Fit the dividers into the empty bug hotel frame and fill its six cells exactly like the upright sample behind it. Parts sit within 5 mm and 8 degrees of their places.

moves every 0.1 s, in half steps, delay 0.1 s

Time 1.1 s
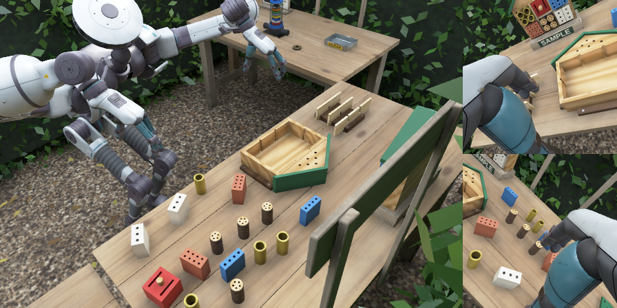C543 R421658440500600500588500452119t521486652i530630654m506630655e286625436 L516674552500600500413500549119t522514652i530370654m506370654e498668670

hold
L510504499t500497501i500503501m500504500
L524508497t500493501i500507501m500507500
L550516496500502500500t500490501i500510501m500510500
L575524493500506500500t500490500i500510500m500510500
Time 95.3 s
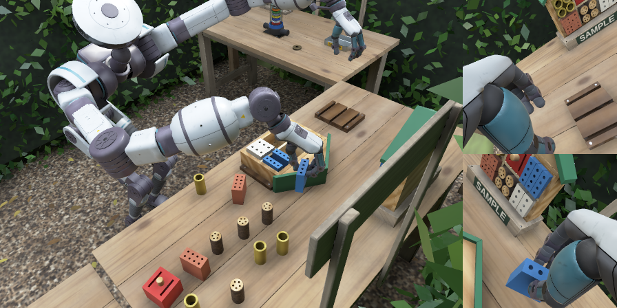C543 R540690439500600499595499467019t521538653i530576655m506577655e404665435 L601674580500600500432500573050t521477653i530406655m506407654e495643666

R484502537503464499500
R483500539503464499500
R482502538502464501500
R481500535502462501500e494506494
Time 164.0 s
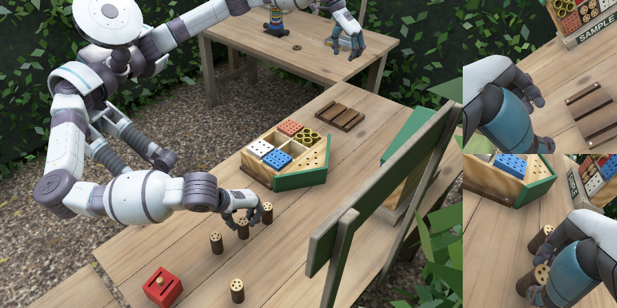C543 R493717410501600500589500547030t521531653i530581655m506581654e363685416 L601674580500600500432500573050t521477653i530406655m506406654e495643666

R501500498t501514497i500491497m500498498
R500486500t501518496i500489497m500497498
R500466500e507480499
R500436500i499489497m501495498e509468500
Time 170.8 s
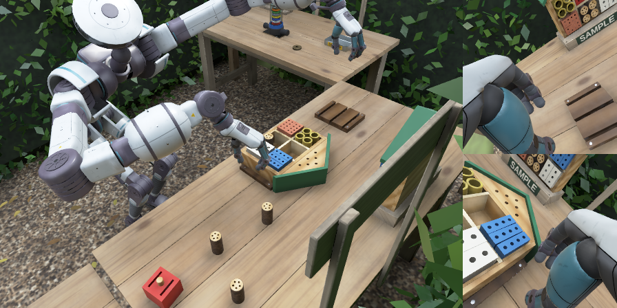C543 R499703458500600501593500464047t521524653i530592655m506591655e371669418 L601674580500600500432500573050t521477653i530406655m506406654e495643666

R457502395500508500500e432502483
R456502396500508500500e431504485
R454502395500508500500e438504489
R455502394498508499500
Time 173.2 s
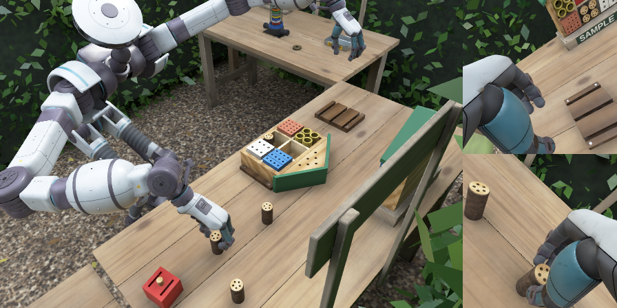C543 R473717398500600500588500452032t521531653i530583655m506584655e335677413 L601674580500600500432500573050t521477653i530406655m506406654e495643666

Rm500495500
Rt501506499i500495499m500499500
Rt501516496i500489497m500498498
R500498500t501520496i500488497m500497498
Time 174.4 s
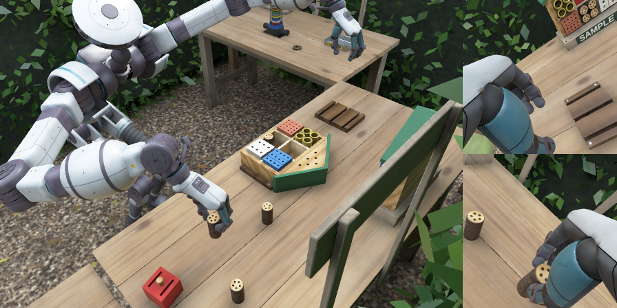C543 R474696400500600500588500452027t521533653i531580655m506581654e339670413 L600674580500600500432500573050t521477653i530406655m506406654e495644666

R544484595500506500500t502518495i499487496m500494498e552482505
R546494600500508500500t502521495i499485496m501493498
R548500604499508502500t503523494i499484495
R548502604499508502500
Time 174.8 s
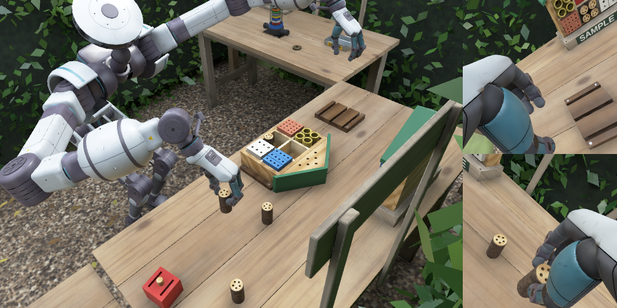C543 R483691419500600500585500447026t521534653i531579655m505581654e350666414 L601674580500600500432500573050t521477653i530406655m506406654e495643666

R547500601500510500500m500492497e571484516
R546500603502510501500e574480520
R546498603500508500500e576480523
R546500603500508500500
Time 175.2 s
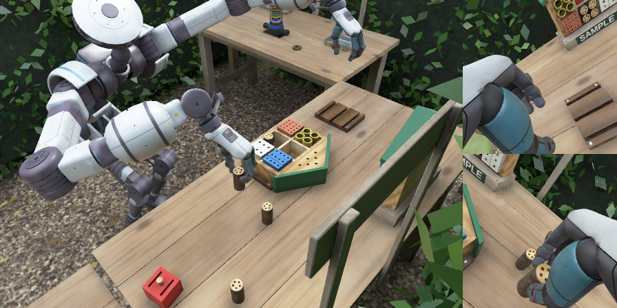C543 R494691443499600500581501441026t521534653i531579655m505581654e370663418 L601674580500600500432500573050t521477653i530406655m506406654e495643666

R547498601500508500500
R547502601500508500500e586484538
R546500603500508500500e586482542
R546498603500508500500e584482546
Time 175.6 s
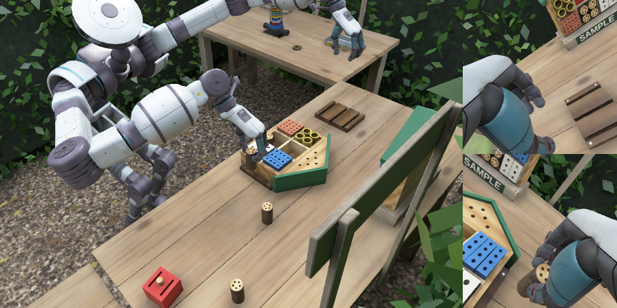C543 R503691462499600500577500436026t521534653i531579655m505581654e384661424 L601674580500600500432500573050t521477653i530406655m506406654e495643666

R546500603500508500500e586486551
R547498601500510500500e588484560
R546500603500510500500e585488562
R546500600500508500500e581490565
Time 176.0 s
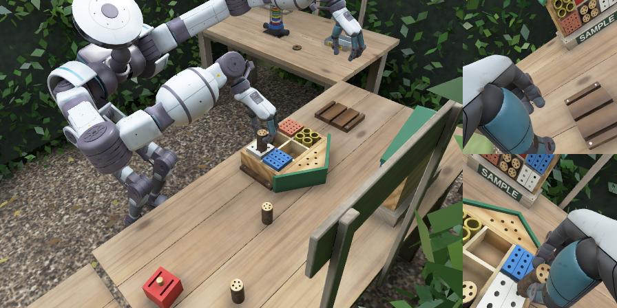C543 R513691484499600500573501431026t521534653i531579655m505581654e402657434 L601674580500600500432500573050t521477653i530406655m506406654e495643666

R543504596500506500500e576492566 Le501498498
R541508588498506499500e566494563
R532506567e547496548
R518510546e532502533
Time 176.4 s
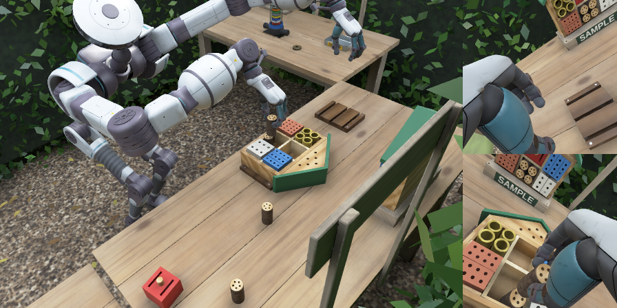C543 R523691504499600499569500427026t521534653i531579655m505581654e419655448 L601674580500600500432500573051t521477653i530406655m506406654e495643666

R509502521
hold
R499500497503500499500
hold
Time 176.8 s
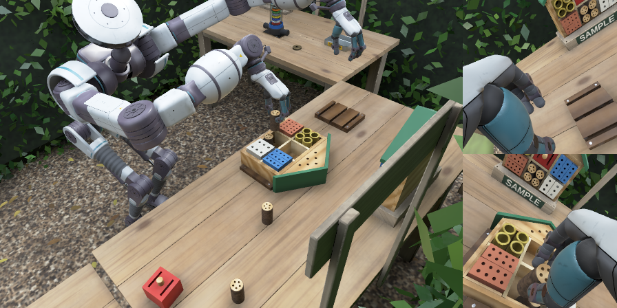C543 R526693510499600499568500427026t521534653i531579655m505581654e423655453 L601674580500600500432500573050t521477653i530406655m506406654e495643666

R502500501
R505504503499500497500
R510508503500502496500
R508510502
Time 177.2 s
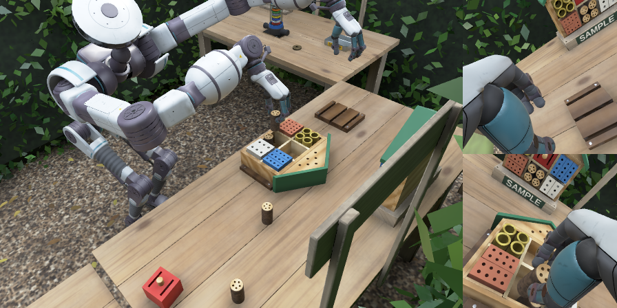C543 R526693510500600500568500427026t521534653i531579655m505581654e423656453 L601674580500600500432500573050t521477653i530406655m506406654e495643666

R502510501
R500514500
R498518499
R496520498
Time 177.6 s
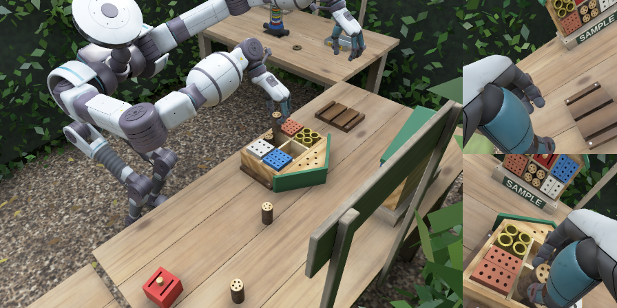C543 R527696511501600500568499426026t521534653i531579655m505581654e424658453 L601674580500600500432500573051t521477653i530406655m506406654e495643666

R494522494
R496524495
R498526499e499506497
R500530500
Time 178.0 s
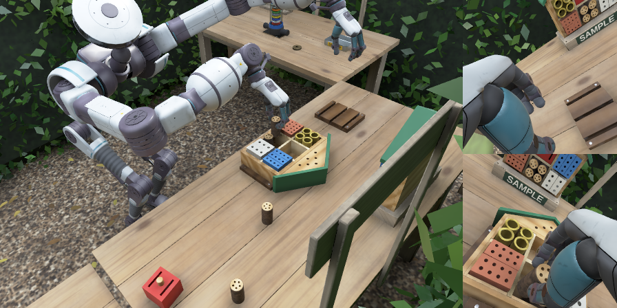C543 R526701510501600500568499427026t521534653i531579655m505581654e423660451 L601674580500600500432500573051t521477653i530406655m506406654e495643666

R499536502
R499540502
R496540503
R497530501
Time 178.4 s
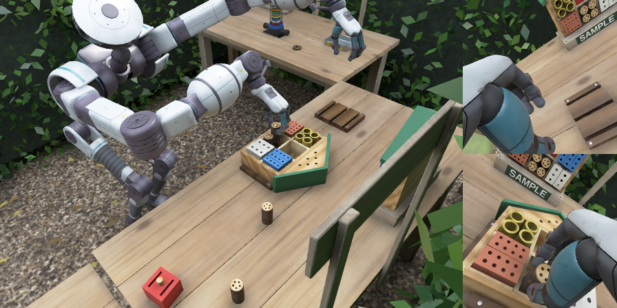C543 R526708510501600500568499426026t521534653i531579655m505581654e423664451 L601674580500600500432500573051t521477653i530406655m506406654e495643666

R500520500
hold
hold
hold
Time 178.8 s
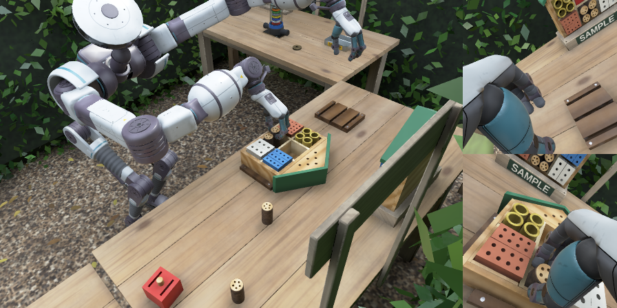C543 R526712510501600500568499426026t521534653i531579655m505581654e423666451 L601674580500600500432500573050t521477653i530406655m506406654e495643666

Rt502512498i499492498m501496499
R500498500t499500500i500499500m500499500
Rt500499500i500501500m500501500
hold
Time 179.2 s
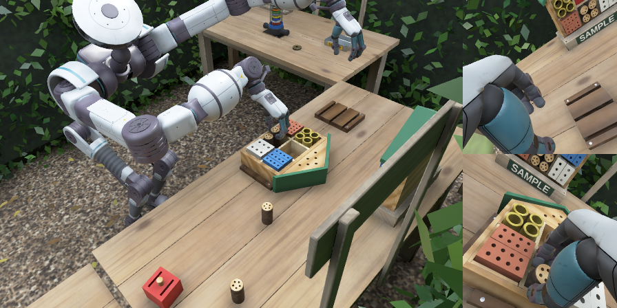C543 R526712510501600500568499426029t521532653i531580655m505581655e423666451 L601674580500600500432500573050t521477653i530406655m506406654e495643666

R500498500i500501500m500501500
R500496500t500500499i500501500m500501500
R500482500t500496500i500505500m500505500e499482502
R499468497t500499500m500502500
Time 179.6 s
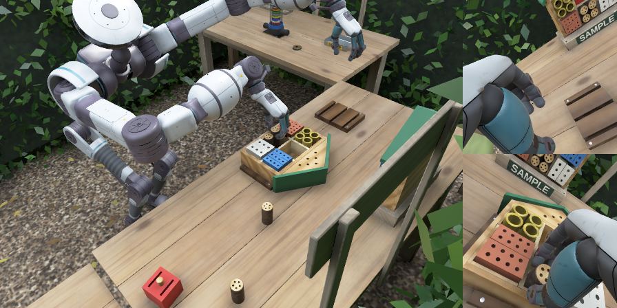C543 R526711510501600500568499426031t521531653i531582655m505583655e423666451 L601674580500600500432500573051t521477653i530406655m506406654e495643666

R493460483t500497500i499506500m500504500
R490464460t500495500i499506500m500505500
R484476430500498500500i499505500m500505500
R477490403500496500500e443498446
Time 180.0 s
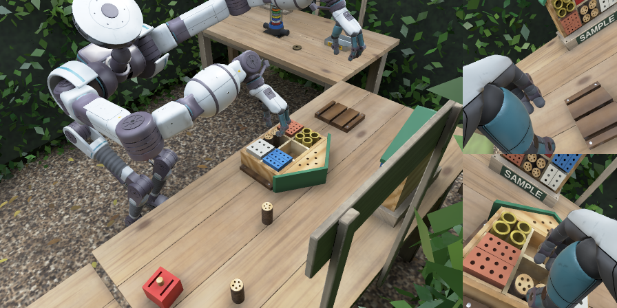C543 R524703502501600500568499427044t521526653i530590655m505590655e418662446 L601674580500600500432500573051t521477653i530406655m506406654e495643666

R473500390502494501500e428506436
R473500387502494501500e426508439
R473502387500494500500e426512444
R474500388500494500500t501500500e426510448
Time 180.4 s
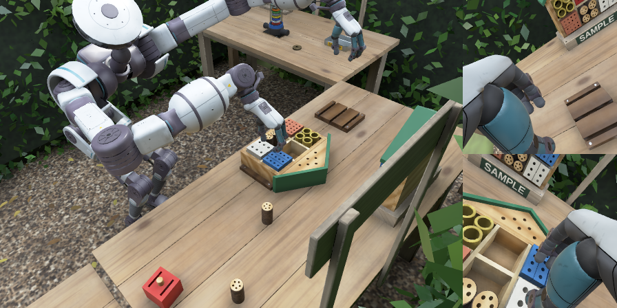C543 R519703481501600500571500429046t521525653i530591655m505591655e406663436 L601674580500600500432500573051t521477653i530406655m506406654e495643666

R473502387499494502500e429508455
R473500387499494502500e429508459
R474500388500494500500e432510463
R472502389500494500500e434512466
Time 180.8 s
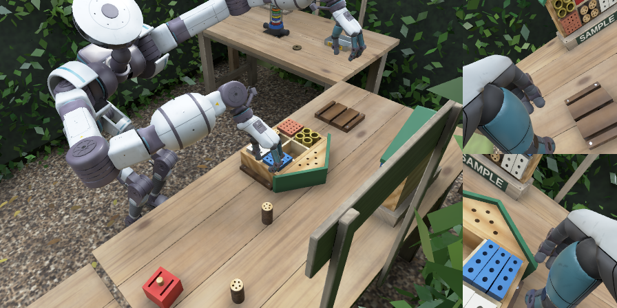C543 R512703455500600500575500433046t521525653i530591655m505591655e387665425 L601674580500600500432501573051t521477653i530406655m506406654e495643666

R472502389500494500500e432508470
R474498388498494499500
R473500387498494499500
R473506387500494500500
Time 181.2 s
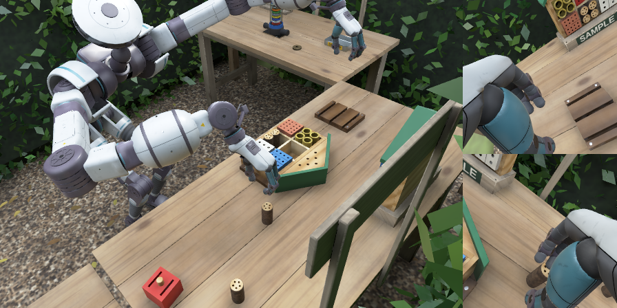C543 R507703434500600500577500437046t521525653i530591655m505591655e377666420 L601674580501600500432500573051t521477653i530406655m506406654e495642666

R474502388500494500500e448508483
R472502389500494500500e453502486
R472500389500494500500e458504489
R473498387500494500500e468506492
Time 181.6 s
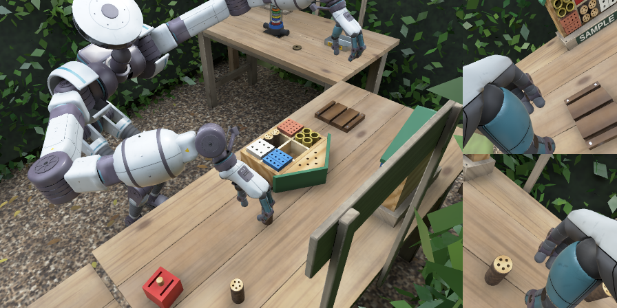C543 R501704410500600500580500440046t521525653i530591655m505591655e367669417 L601675580500600500432500573050t521477653i530406655m506406654e495643666

R473500387500494500500e472506494
R474502388498494499500e478506495
R473504390498494499500e484506496
R473506390500494500500e489506499
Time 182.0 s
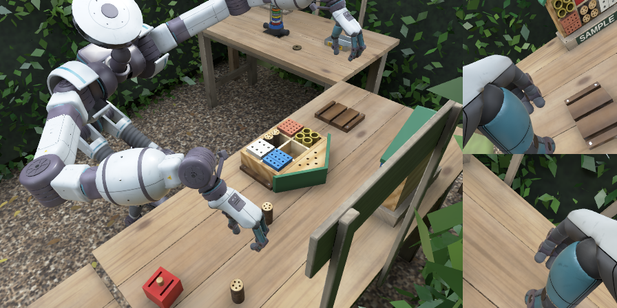C543 R495704386500600500583500445046t521525653i530591655m505591655e361670415 L601674580500600500432500573050t521477653i530406655m506406654e495643666

R473508394500494500500
R476514402
R481514426
R488510450
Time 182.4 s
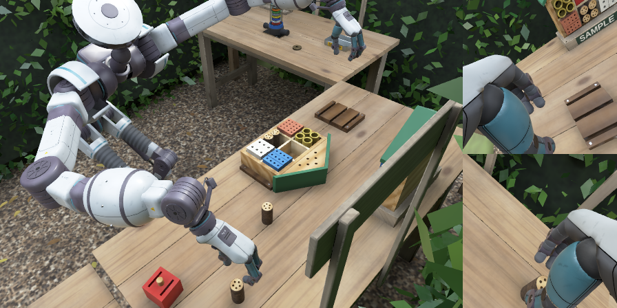C543 R489706364500600501585501447046t521525653i530591655m505591655e361672415 L601674580500600500432500573051t521477653i530406655m506406654e495643666

R496504477
R498502495
hold
hold
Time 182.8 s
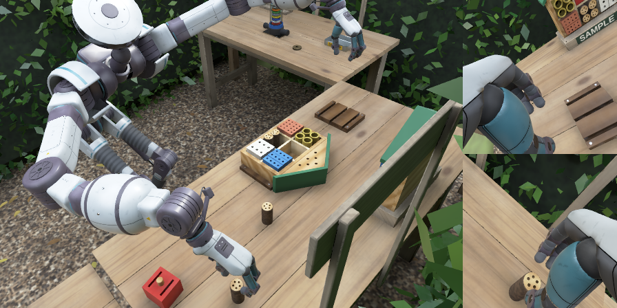C543 R488707360500600500585500447046t521525653i530591655m505591655e362673415 L601674580500600500432500573050t521477653i530406655m506406654e495643666

R500518500
R500538500
R500548500e492512498
R500542500t500502500i500497500m501498500
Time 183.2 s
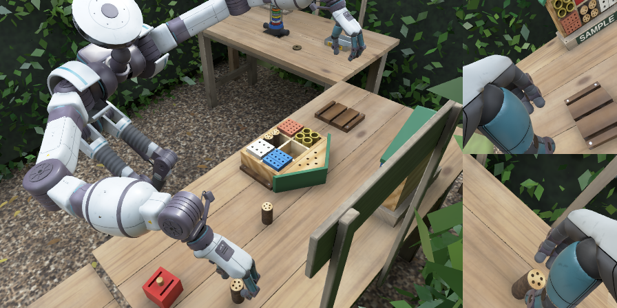C543 R488712360500600500585500447046t521525653i530591655m505591655e361674415 L601674580500600500432500573050t521477653i530406655m506406654e495643666

R500526500t500505500i500493500m501495500
R500512500500498500500m500495500
R500504500t500504500i500493500m500495500
Rt500503500i500493500m500495500
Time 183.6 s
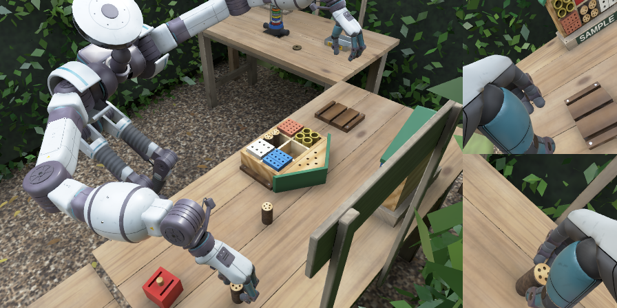C543 R488717360500600500585500448036t522529653i530585655m506586655e360676415 L601674580500600500432500573050t521477653i530406655m506406654e495643666

Rt500503500i500493500m500495500
Rt500499500i500498499m500495500
Rm500495500
Rm500495500
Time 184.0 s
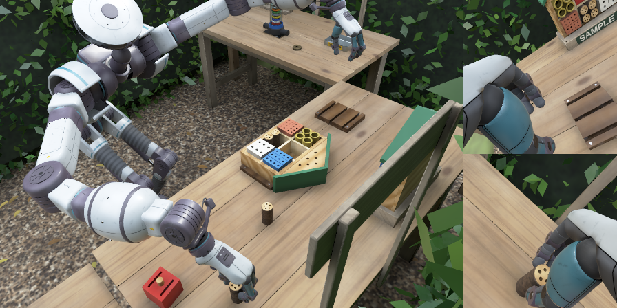C543 R488717360500600500585500448031t521529653i530580655m506580655e360676415 L601674580500600500432500573050t521477653i530406655m506406654e495643666

Rt500505499i500496499m500499499
R500498500t501515497i500491498m500498498
R500484500t501519496i500489497m500496498
R502462501m500495498
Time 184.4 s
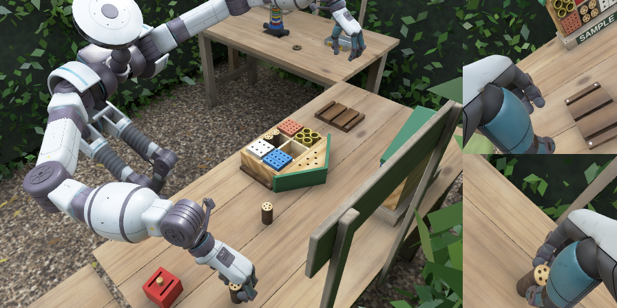C543 R488717360500600500585500448028t521530653i530579654m506579654e360676415 L601674580500600500432500573051t521477653i530406655m506406654e495643666

R501430503i499489497
R500410504
R504404514t502517496i499488497m501494498e511458506
R508420532t502516496i500489497m501495498e511460504
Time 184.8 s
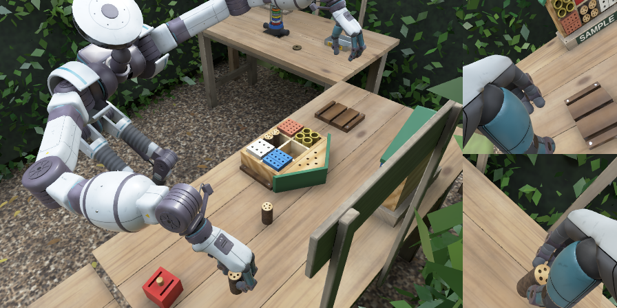C543 R488701360500600500585500448028t521531653i530579654m505579654e362672415 L601674580500600500432500573050t521477653i530406655m506406654e495643666

R517444564499496502500e503476504
R525468591500492500500e497490501
R528486607500488500500e496494500
R529496609500486500500t502518496i499487496m500494498e500498500
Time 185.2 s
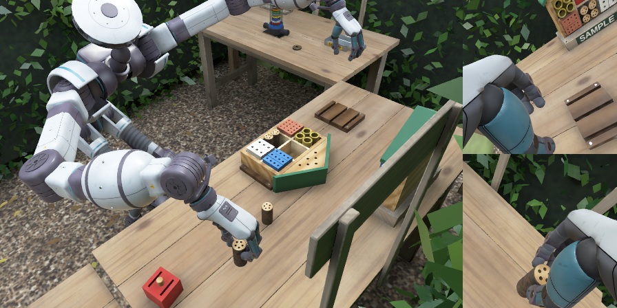C543 R492691375500600500587500451028t521531653i531579655m506579654e363666416 L601674580500600500432500573050t521477653i530406655m506406654e495643666

R530498612500486500500t502520495i499486496m500493498e506500501
R530500612502486501500t503523494i499484495m500492497e514500503
R530498612502486501500e518498505
R528500611502486501500e519496506
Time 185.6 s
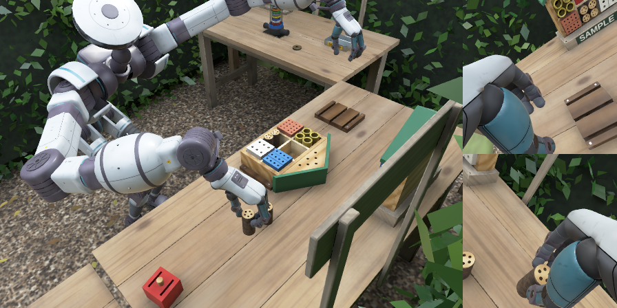C543 R500691402500600499592500462027t521531653i530578655m506578654e365666416 L601674580500600500432500573050t521477653i530406655m506406654e495643666

R528500611502486501500t502520495i499486496m501494498e521498507
R528500611502486501500t503523494i499485495m501493498e527500508
R530500612502486501500t502520495i499486496m500494498e531500510
R529500609500486500500t503522494i499485495m500493497e534494512
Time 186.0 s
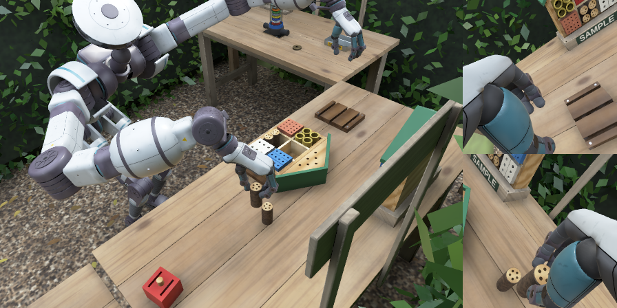C543 R505691423500600499595500470027t521531653i530578655m506579655e369665418 L601674580500600500432500573050t521477653i530406655m506406654e495643666

R530498612501486498500t503520495i499486495m500494497e538492514
R528500611503486499500t502517496i499488496m501495498e542494516
R530500612502486501500t502516497i499489497
R530500612500486500500
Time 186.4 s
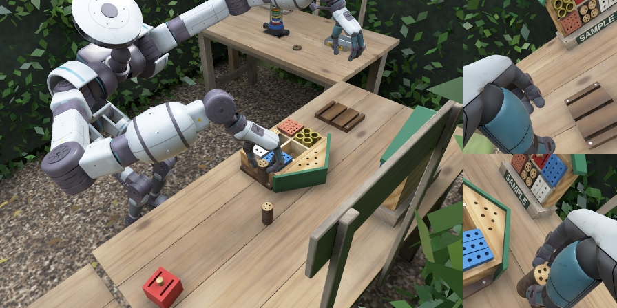C543 R512691450500600500598500481027t521531653i530578655m506578654e380664422 L601674580500600500432500573051t521477653i530406655m506406654e495643666

R528500611500486500500e549494522
R528498611502486501500e552488526
R528498611502486501500t502516496i500489496m500496498e556490531
R528500611500486500500e560498533
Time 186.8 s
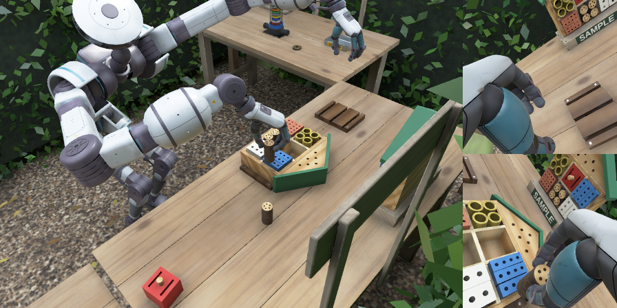C543 R518691471499600500599501490028t521531653i530579655m506579654e388662425 L601674580500600500432500573050t521477653i530406655m506406654e495643666

R527504608501488498500e557498533
R526510598503492499500e553496533
R521504575t502517496i499488496m500495498e541492529
R510508549500498500500t502516497m500495499
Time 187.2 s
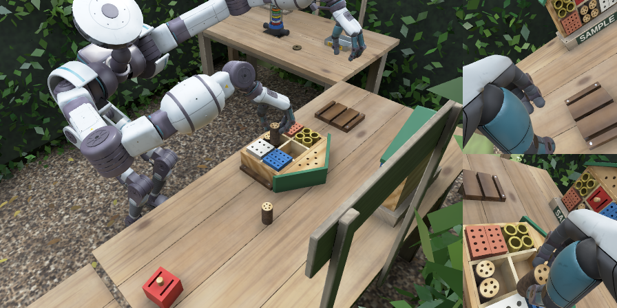C543 R524692492500600500600500497027t521531653i530579654m506579654e400661433 L601674580500600500432500573051t521477653i530406655m506406654e495643666

R504504523
R501504507
hold
hold
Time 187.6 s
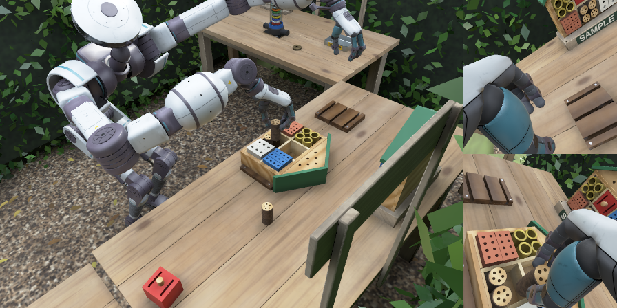C543 R525693497500600500600500498027t521531653i530579654m505578654e404661435 L601674580500600500432500573051t521477653i530406655m506406654e495642666

R504502500503502504500
R510504503503502506500
R507508504
R502508501
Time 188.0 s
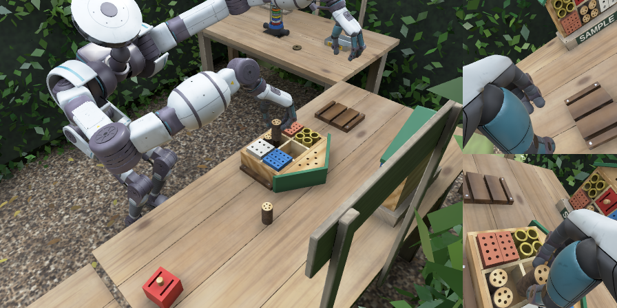C543 R526693497497600501600503497027t521531653i530579654m505578654e406661436 L601674580500600500432500573051t521477653i530406655m506406654e495642666

R498512499
R498516499
R499522502
R499524502
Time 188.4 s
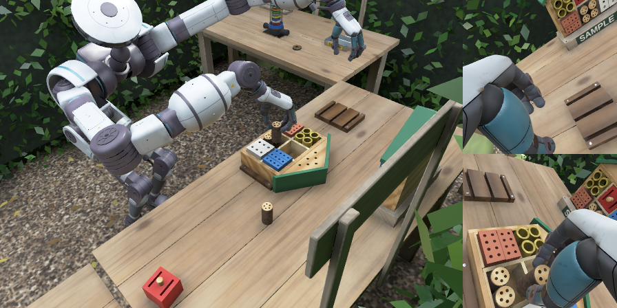C543 R526696497497600501600503497027t521531653i530579654m505578654e406663436 L600674580500600500432500573051t521477653i530406655m506406654e495642666

R500524500
R500526500
R498530499
R499534497e496512495
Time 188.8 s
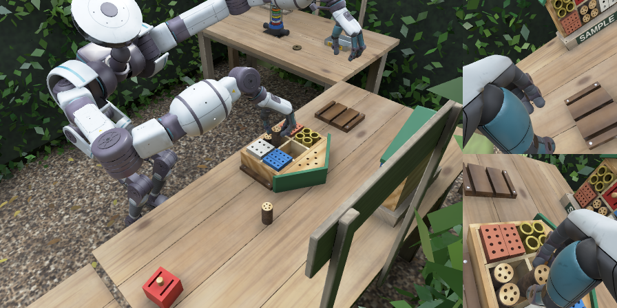C543 R526703498497600501600503497027t521531653i530579654m505578654e405667435 L601674580500600500432500573051t521477653i530406655m506406654e495642666

R499530497e496508495
R499522497
R498516499
R498514499
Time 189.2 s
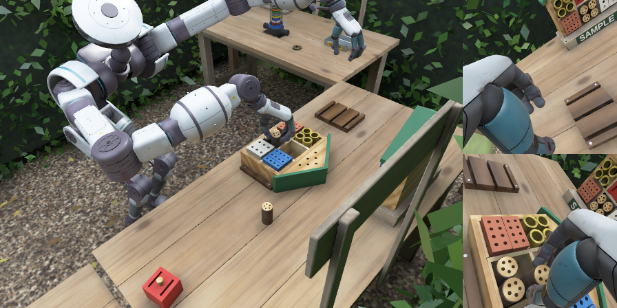C543 R526708497497600501600503497027t521531653i530579654m505578654e405668435 L601674580500600500432500573051t521477653i530406655m506406654e495643666

hold
hold
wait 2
Rt501508498i500494498m501498499
R500498500t499500500i500499500m500499500
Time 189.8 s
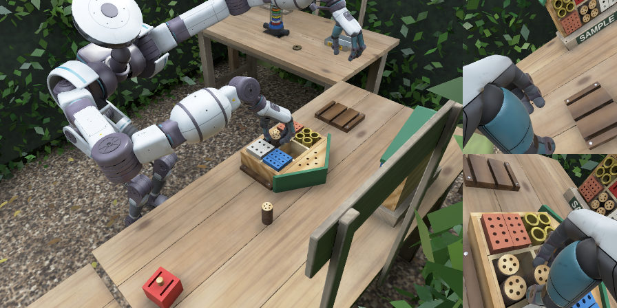C543 R525709497497600501600503497027t521531653i530579654m505578654e405669434 L601674580500600500432500573051t521477653i530406655m506406654e495643666

Rt500499500i500501500m500501500
hold
Rt501500500i500501500m500501500
R500496500t500501500
